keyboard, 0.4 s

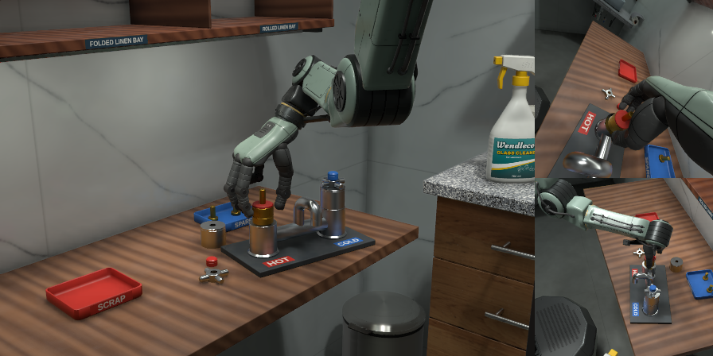R -13 405 1178, 1 100 0, -90 1 -43, 49, tips 19 22 149, 31 92 150, 7 89 150, -13 48 76. Camera 517, 0 29 96, 100 1 0

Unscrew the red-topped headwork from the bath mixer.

> e35 x3 index 0 -1 0 middle 1 -1 0 ring 0 0 2
